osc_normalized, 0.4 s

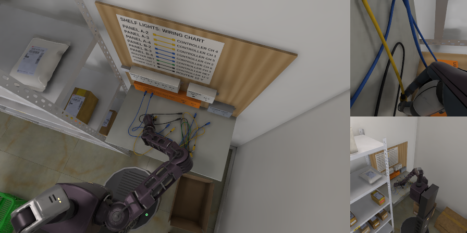R 558 -83 882, 65 -30 -70, 44 90 2, 2, tips 11 29 105, 13 49 106, 5 37 57, -8 34 50, -18 34 45. Base. Camera 250 -314 1977, 31 10 -94, 31 -95 1

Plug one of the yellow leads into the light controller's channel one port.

[-0.373, 0.245, 0.372, -0.128, 0.044, 0.136, 1.00, 0.000, 0.015, -0.009, 0.007, -0.014, -0.010, 0.000, 0.000, -0.006, 0.001, 0.008, -0.006, 0.000, 0.000, 0.000, 0.000, 0.000, 0.000]
